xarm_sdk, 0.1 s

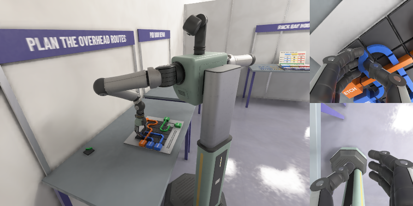R 279 -457 963, -4 -4 -100, -62 -78 5, 26, tips 0 -23 145, 23 21 146, 0 21 146, -23 21 146. L 319 301 866, 0 6 -100, -14 -99 -6, 7, tips 0 12 144, 23 -5 147, 0 -13 146, -23 -6 146. Base. Camera -557 706 1550, 77 -48 -41, -55 -83 -6
right.set_servo_cartesian([278.6, -457.5, 962.9, 176.9, 0.2, -38.5])
right.set_gripper_position(175)
right.move_thumb(0.0, -22.9, 145.0)
right.move_index(23.0, 21.2, 146.2)
right.move_middle(0.0, 20.7, 146.5)
right.move_ring(-23.0, 20.8, 146.1)
left.set_servo_cartesian([318.6, 300.9, 866.2, -176.5, 0.3, -8.2])
left.set_gripper_position(46)
left.move_thumb(0.0, 11.9, 143.9)
left.move_index(23.0, -4.5, 146.7)
left.move_middle(0.0, -12.6, 146.4)
left.move_ring(-23.0, -6.0, 145.7)
base.move(0.0, 0.0, 0.0)

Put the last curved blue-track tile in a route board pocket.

right.set_servo_cartesian([278.4, -457.5, 963.0, 176.9, 0.2, -38.5])
right.set_gripper_position(176)
right.move_thumb(0.0, -22.8, 145.0)
right.move_index(23.0, 21.3, 146.2)
right.move_middle(0.0, 20.6, 146.5)
right.move_ring(-23.0, 20.9, 146.1)
left.set_servo_cartesian([318.0, 301.1, 859.0, -176.5, 0.2, -8.2])
left.set_gripper_position(0)
left.move_thumb(0.0, -0.6, 138.5)
left.move_index(23.0, 3.5, 143.3)
left.move_middle(0.0, -3.7, 143.1)
left.move_ring(-23.0, 0.0, 142.9)
